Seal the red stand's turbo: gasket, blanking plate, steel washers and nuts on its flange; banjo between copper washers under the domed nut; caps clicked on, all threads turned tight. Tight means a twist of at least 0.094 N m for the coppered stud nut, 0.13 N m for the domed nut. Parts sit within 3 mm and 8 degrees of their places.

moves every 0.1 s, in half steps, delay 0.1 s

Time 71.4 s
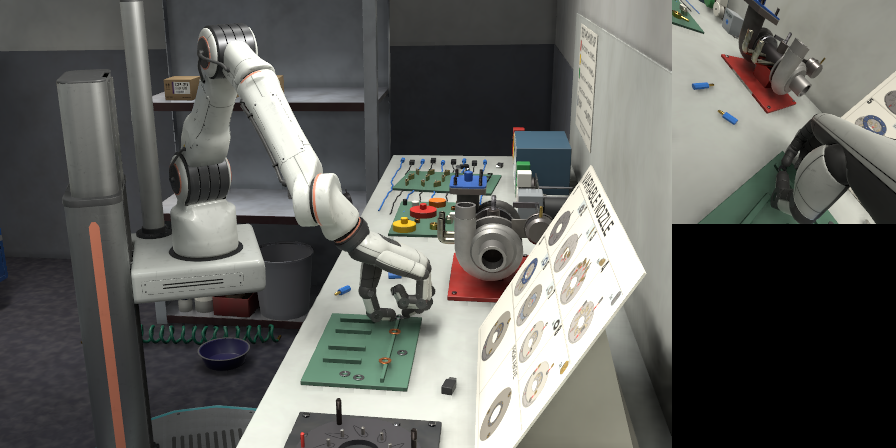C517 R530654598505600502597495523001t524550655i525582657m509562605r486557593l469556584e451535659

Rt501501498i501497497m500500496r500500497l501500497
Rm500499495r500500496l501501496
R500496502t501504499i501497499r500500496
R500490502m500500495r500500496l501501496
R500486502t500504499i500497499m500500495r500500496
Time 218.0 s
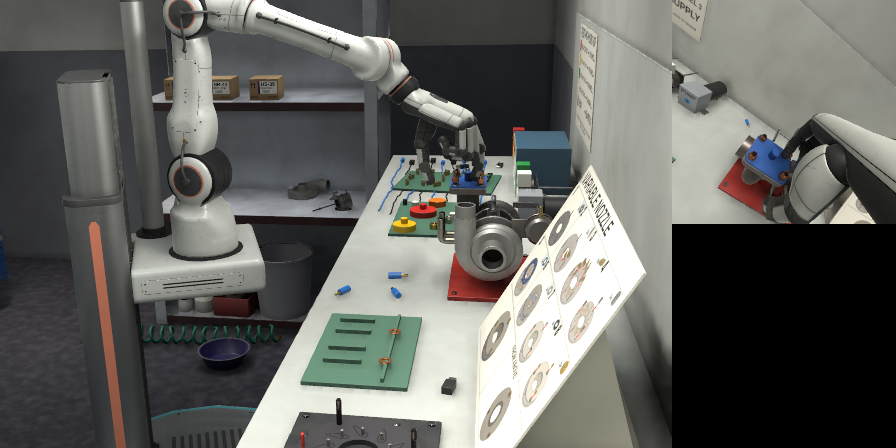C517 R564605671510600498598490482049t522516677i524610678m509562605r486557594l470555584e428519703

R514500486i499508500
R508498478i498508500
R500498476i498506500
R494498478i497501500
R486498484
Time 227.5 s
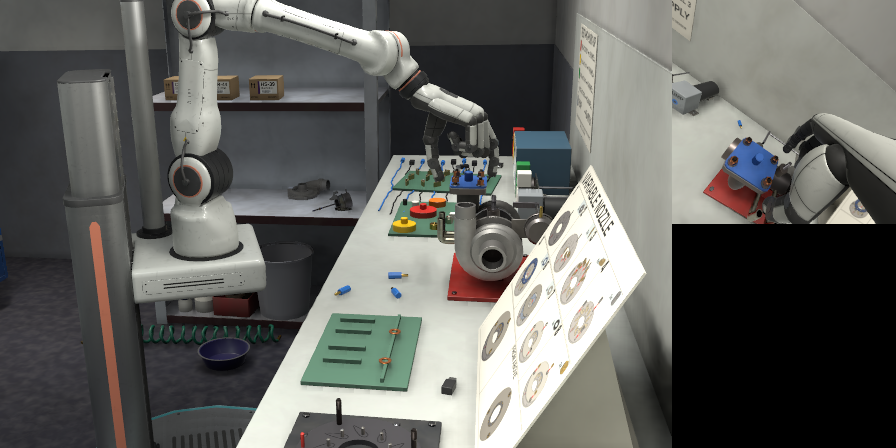C517 R568601664509600498598490482055t522516677i523622678m509562605r486557594l470555584e433519701

R500496500
hold
R498498500
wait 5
R492488502
R482478506
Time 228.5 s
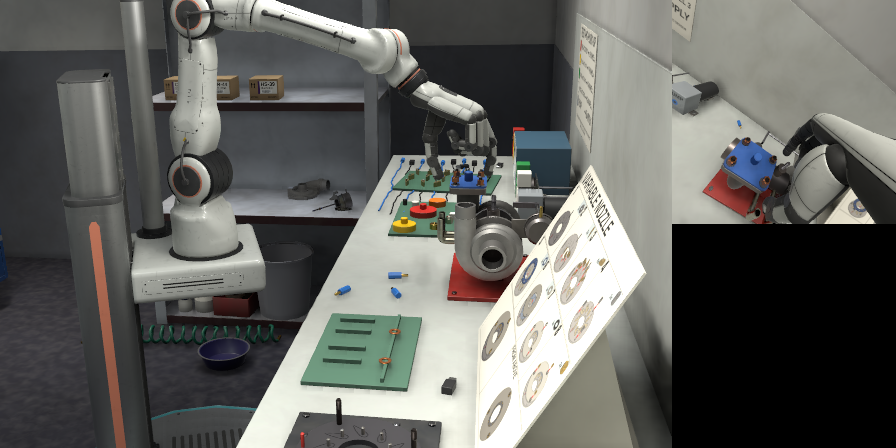C517 R567600664509600498598490482053t522516677i522618678m509562605r486557594l470555584e433519701

R460480514
R440490522
R430496527
R430502527
R442520522
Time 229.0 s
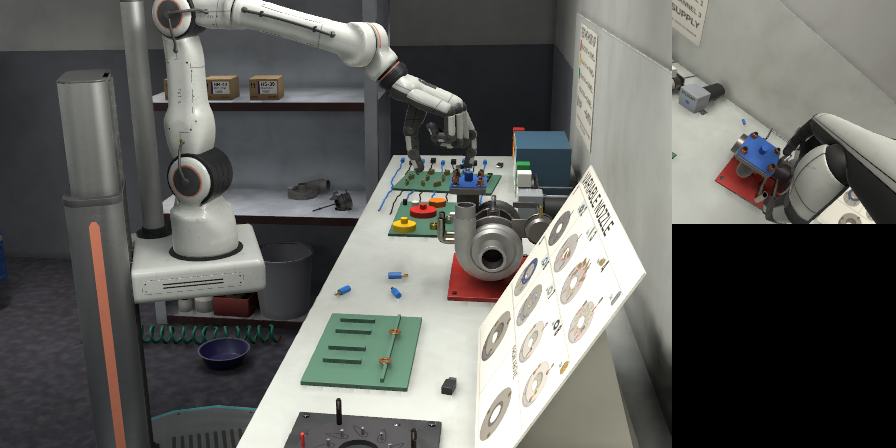C517 R554597669510599498598489482053t522516677i522618678m509562606r486557594l470555584e416519707

R460536516
R478538508
R494528502
R512516502
R524506506
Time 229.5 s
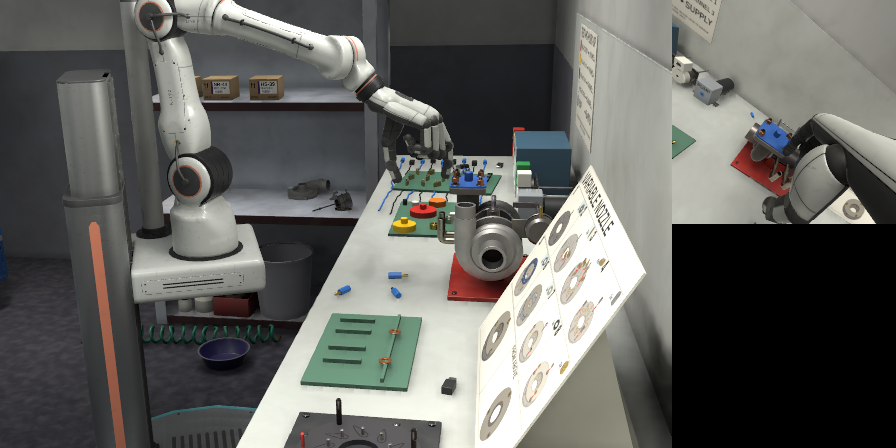C517 R547604672510599498598490482053t522516677i522618678m509562606r486557594l470555584e412520708

R524500508
R520498506
R520498500i500509500
R522498492i499512500
R516500484i498512500
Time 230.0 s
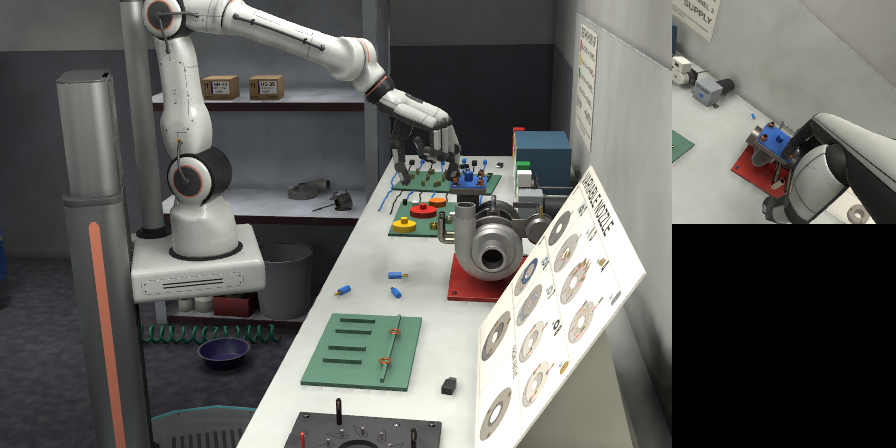C517 R552605673509600498598491482049t522516677i523610678m509562606r486557594l470555584e417519706

R510498478i497510500
R500498476
R492500480i498500500
R486500486i501496500
R482498492i501494500
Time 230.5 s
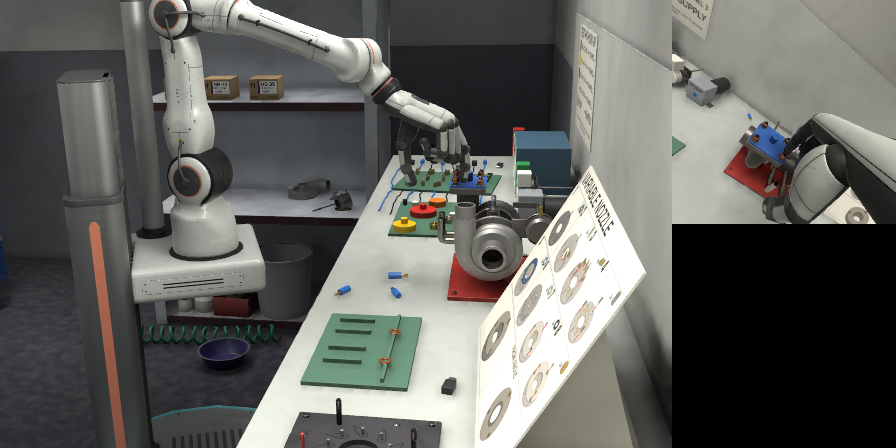C517 R553605668509600498598490482056t522516677i520623678m509562606r486557594l470555584e420519706

R480498500i502493500
R480500508i502493500
R484500514i502492500
R488500522i502492500
R498500526i503494500
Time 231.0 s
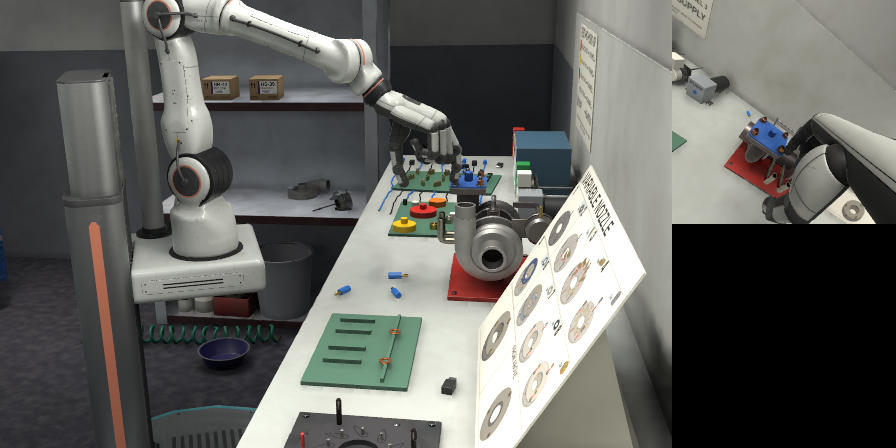C517 R549605668510599498598490481052t522516677i520616678m509562606r486557594l470555584e415519707

R506500526
R514500522i504502501
R518500512i501504501
R520498502i500507501
R520498494i499508500
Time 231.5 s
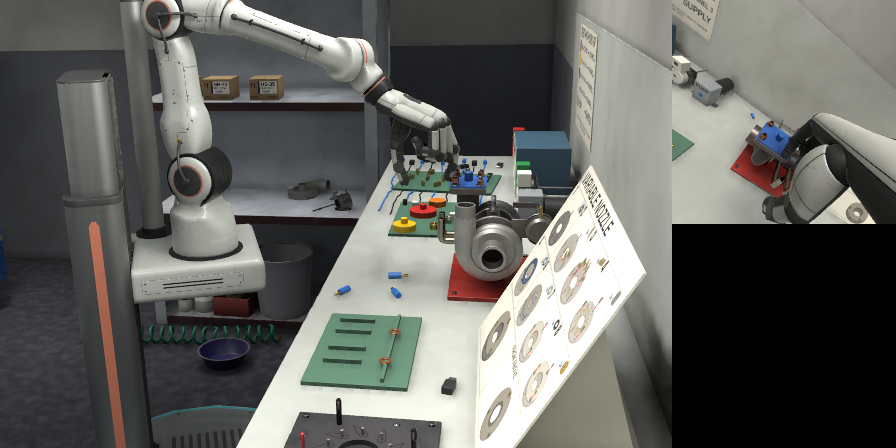C517 R551605673509600498598491482049t522516677i524610678m509562606r486557594l470555584e416519706

R516498486i498508500
R510498480i497509500
R502498476i497507500
R492500478i497502499
R486500484i498498499
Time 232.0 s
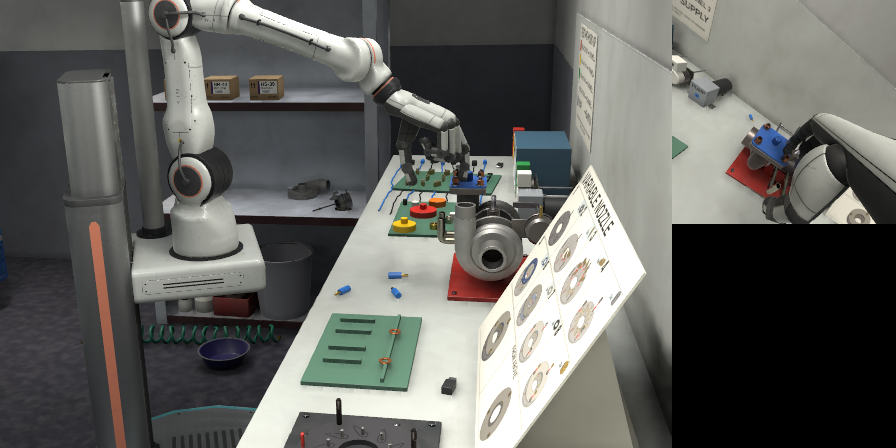C517 R554605669509600498598491483055t522516677i521622678m509562606r486557594l470555584e420519705

R482498490i499497500
R480498498i500495500
R480500506i501494500
R484500514i502494500
R490500520i503494501
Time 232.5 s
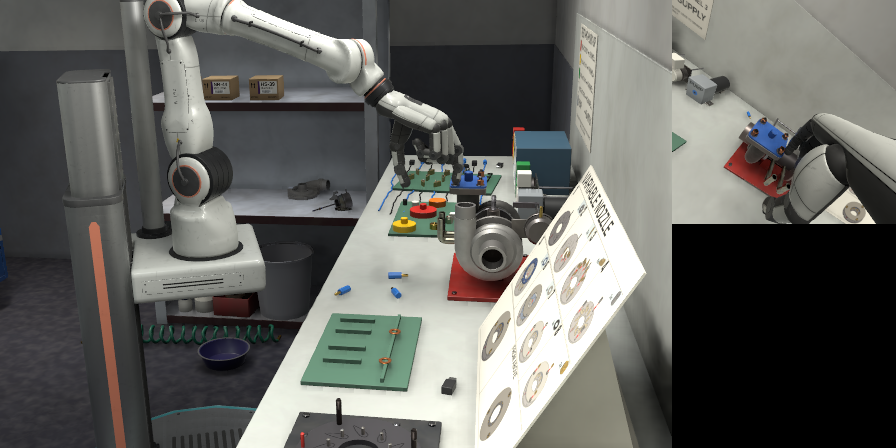C517 R550605668510599498598490482055t522516677i519621677m509562606r486557594l470555584e417519707

R498500524i503495501
R506500526i504497501
R514500526
R522502518i504504500
R522502502i502506500
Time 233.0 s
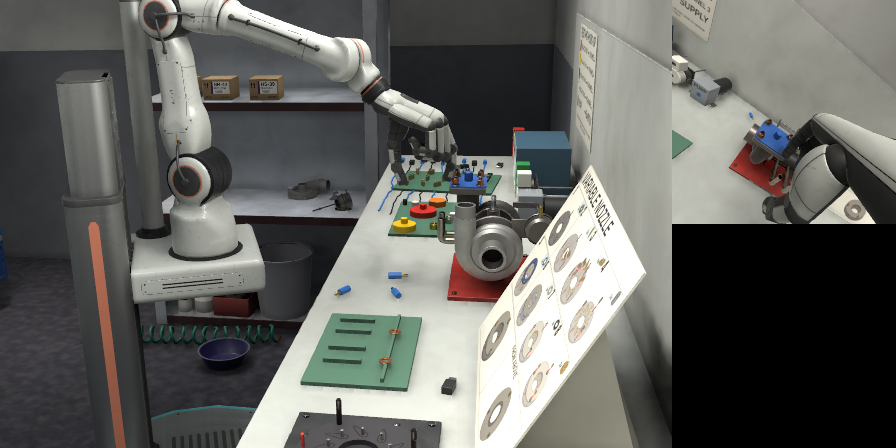C517 R550604672510599498598490481049t522516677i522610678m509562605r486557594l470555584e415519707

R520502494i501510500
R516502486i499510500
R512498480i499509500
R502498476i498507500
R494498478i498502500
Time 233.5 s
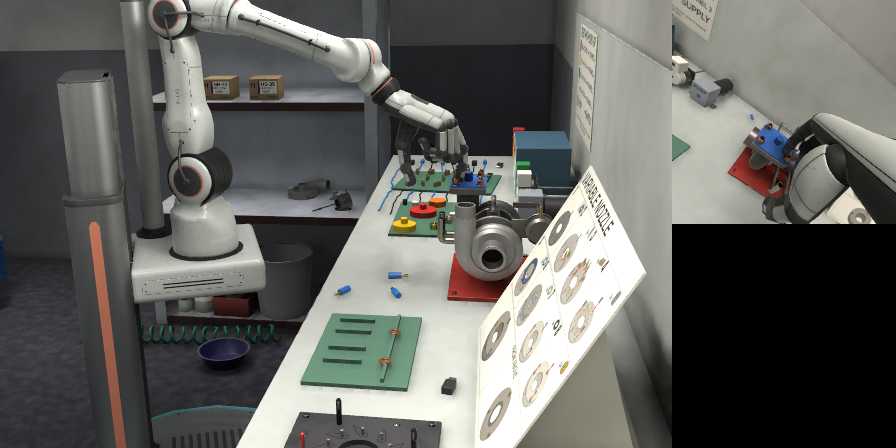C517 R554605671509600498598491483054t522516677i525620678m509562605r486557594l470555584e420519705

R486500486i497499500
R482500492i497497500
R480500498i498494500
R480498506i500492500
R484498514i501492500
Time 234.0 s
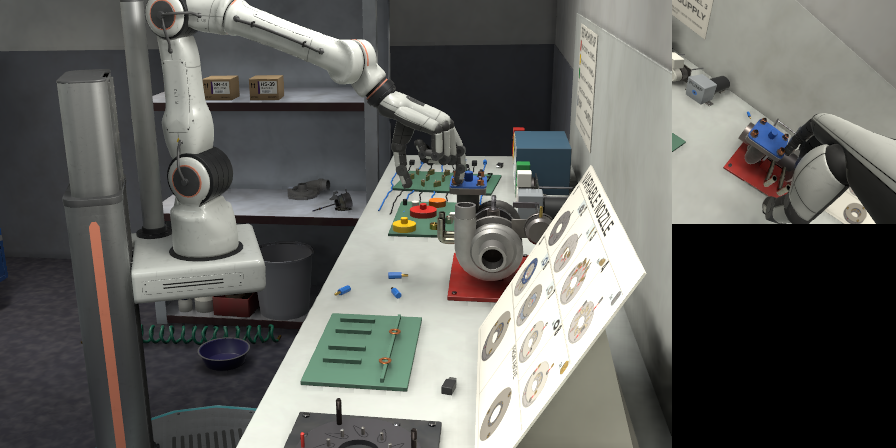C517 R551605668510599498598490482056t522516677i519623678m509562606r486557594l470555584e417519707

R490500520i502492500
R498500524i503494501
R506500526
R514502524i504500501
R520502512i502503500
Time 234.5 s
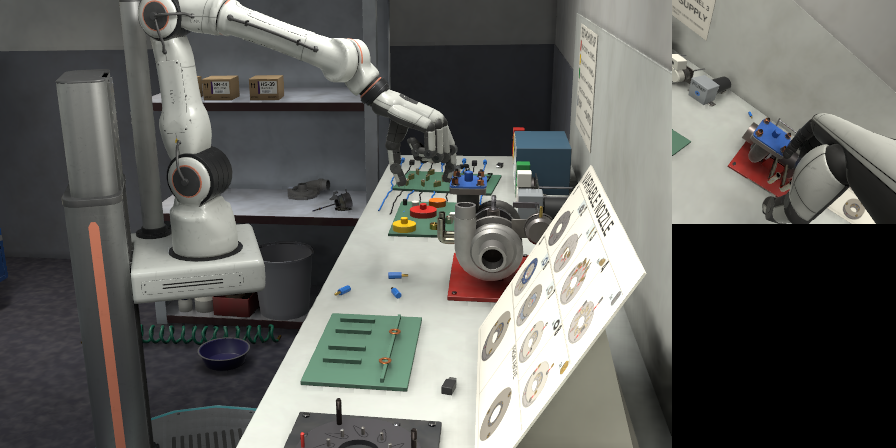C517 R549604671510599498598490481050t522516677i521612678m509562605r486557594l470555584e414520707

R522500500i501506500
R522500494i500509500
R516498486i499510500
R510498480i498510500
R502496476i497507500
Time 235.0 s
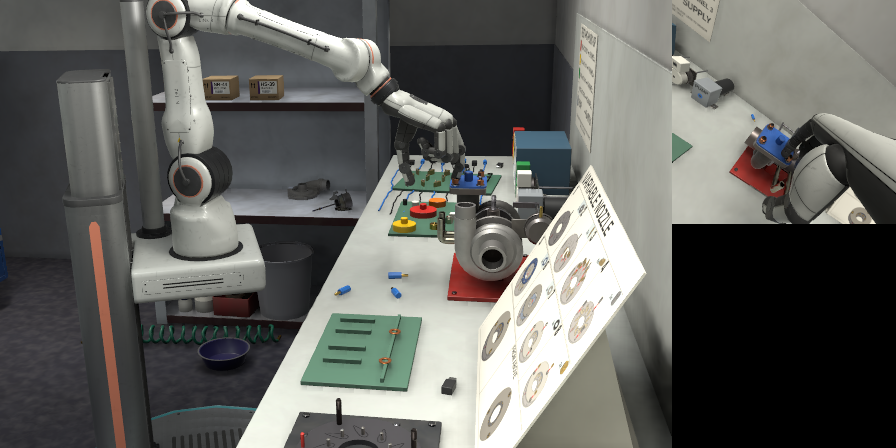C517 R554605673509600498598491483051t522516677i524614678m509562605r486557594l470555584e419519706

R494498476
R486500484i498499500
R482500492i499497500
R480498498i499495500
R480498506i501493500
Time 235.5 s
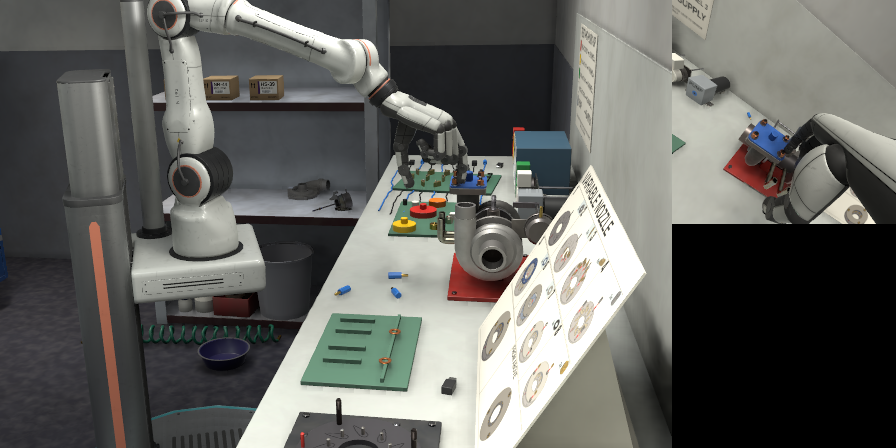C517 R552605668510600498598490482056t522516677i520624678m509562605r486557594l470555584e419519706

R484500514i501493500
R490502520i502493500
R498500524i503493500
R506500524i504496500
R514502524i504499500
